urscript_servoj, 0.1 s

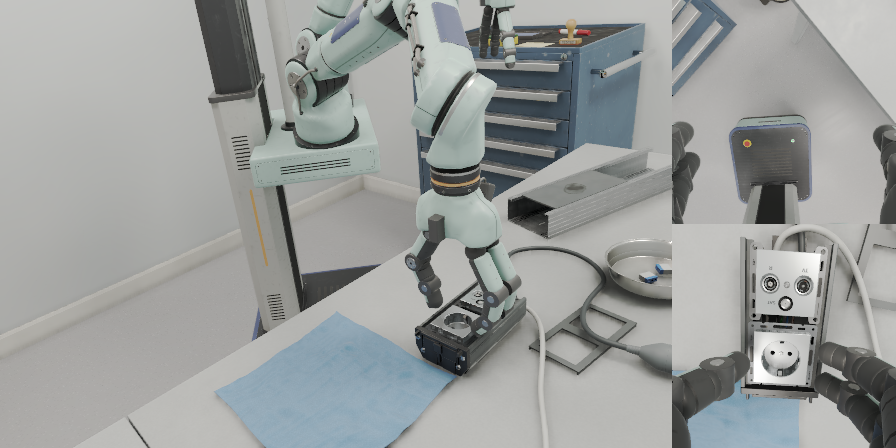R joints 49 48 -57 58 16 84 -72, 234 -897 840, 0 0 -100, 68 -73 -1, 59, tips 0 -42 176, 15 39 178, -15 39 178. L joints -48 41 -12 83 -32 82 108, 522 -105 1027, 0 0 -100, 0 -100 0, 152, tips 0 92 177, 15 -91 178, -15 -91 178. Torso joints 455. Camera 109 -1501 1273, -4 90 -43, 99 -2 -13
servoj([0.8575, 0.8436, -1.0004, 1.0190, 0.2869, 1.4601, -1.2567]) # right
rq_move(156) # right
set_thumb([0.000, -0.042, 0.176]) # right
set_index([0.015, 0.039, 0.178]) # right
set_middle([-0.015, 0.039, 0.178]) # right
servoj([-0.8408, 0.7182, -0.2142, 1.4513, -0.5518, 1.4280, 1.8902]) # left
rq_move(0) # left
set_thumb([0.000, 0.092, 0.177]) # left
set_index([0.015, -0.091, 0.178]) # left
set_middle([-0.015, -0.091, 0.178]) # left
set_torso([0.455])

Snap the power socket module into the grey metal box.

servoj([0.8556, 0.8406, -1.0005, 1.0276, 0.2883, 1.4548, -1.2585]) # right
rq_move(164) # right
set_thumb([0.000, -0.038, 0.176]) # right
set_index([0.015, 0.036, 0.178]) # right
set_middle([-0.015, 0.036, 0.178]) # right
